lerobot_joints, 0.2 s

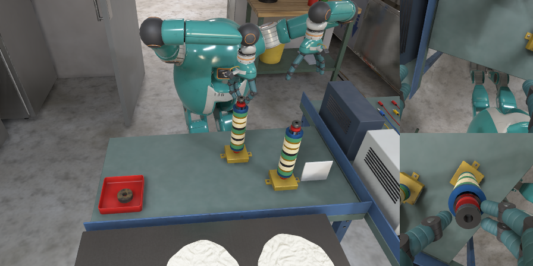R joints 140 57 -92 105 -56 86 51, 416 -72 299, 0 0 -100, -93 -38 0, 33, tips 0 -25 146, 12 24 147, -12 25 147. L joints 127 83 -73 117 -59 101 -23, 380 216 323, 1 0 -100, 2 -100 0, 126, tips 0 75 145, 12 -74 146, -12 -74 146. Torso joints 436. Base. Camera 1254 -534 913, -73 26 -64, 34 94 -1
{"right_j1.pos": 140.2, "right_j2.pos": 57.2, "right_j3.pos": -91.9, "right_j4.pos": 104.6, "right_j5.pos": -56.3, "right_j6.pos": 86.2, "right_j7.pos": 50.8, "right_grip.pos": 26, "right_thumb_x.pos": 0.0, "right_thumb_y.pos": -25.3, "right_thumb_z.pos": 145.6, "right_index_x.pos": 11.5, "right_index_y.pos": 24.4, "right_index_z.pos": 146.7, "right_middle_x.pos": -11.5, "right_middle_y.pos": 24.6, "right_middle_z.pos": 146.9, "left_j1.pos": 127.0, "left_j2.pos": 82.5, "left_j3.pos": -73.2, "left_j4.pos": 116.9, "left_j5.pos": -58.5, "left_j6.pos": 100.7, "left_j7.pos": -22.8, "left_grip.pos": 100, "left_thumb_x.pos": 0.0, "left_thumb_y.pos": 75.3, "left_thumb_z.pos": 145.5, "left_index_x.pos": 11.5, "left_index_y.pos": -74.0, "left_index_z.pos": 146.4, "left_middle_x.pos": -11.5, "left_middle_y.pos": -73.8, "left_middle_z.pos": 146.4, "t1.pos": 436.3, "forward.pos": 0.0, "left.pos": 0.0, "turn_left.pos": 0.0}

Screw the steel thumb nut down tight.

{"right_j1.pos": 136.3, "right_j2.pos": 57.0, "right_j3.pos": -86.9, "right_j4.pos": 104.5, "right_j5.pos": -58.4, "right_j6.pos": 88.8, "right_j7.pos": 23.2, "right_grip.pos": 26, "right_thumb_x.pos": 0.0, "right_thumb_y.pos": -24.9, "right_thumb_z.pos": 145.8, "right_index_x.pos": 11.5, "right_index_y.pos": 23.6, "right_index_z.pos": 146.6, "right_middle_x.pos": -11.5, "right_middle_y.pos": 24.7, "right_middle_z.pos": 146.8, "left_j1.pos": 126.8, "left_j2.pos": 82.5, "left_j3.pos": -73.3, "left_j4.pos": 116.9, "left_j5.pos": -58.6, "left_j6.pos": 100.5, "left_j7.pos": -22.9, "left_grip.pos": 100, "left_thumb_x.pos": 0.0, "left_thumb_y.pos": 75.2, "left_thumb_z.pos": 145.3, "left_index_x.pos": 11.5, "left_index_y.pos": -74.0, "left_index_z.pos": 146.7, "left_middle_x.pos": -11.5, "left_middle_y.pos": -73.8, "left_middle_z.pos": 146.7, "t1.pos": 437.1, "forward.pos": 0.0, "left.pos": 0.0, "turn_left.pos": 0.0}
